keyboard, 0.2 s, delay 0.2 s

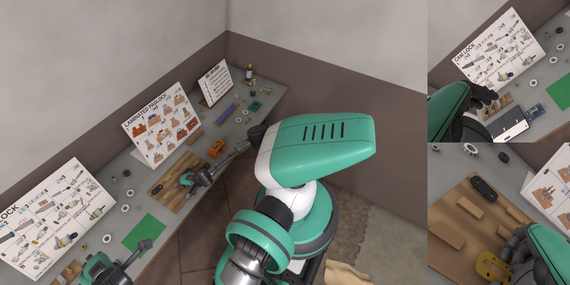R -136 1117 612, 0 100 1, -83 0 56, 17, tips 17 24 106, 17 67 108, 6 43 74, -10 40 66, -22 39 60. L -275 746 157, 0 100 0, 82 0 -57, 96, tips 15 12 123, 21 -106 124, 4 -106 125, -13 -107 122, -28 -104 102. Base. Camera 1127, 0 77 64, 100 0 0

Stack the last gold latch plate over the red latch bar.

R> x16 index 0 -1 -1 middle 0 0 -2 ring 0 0 -3 little 1 0 -2
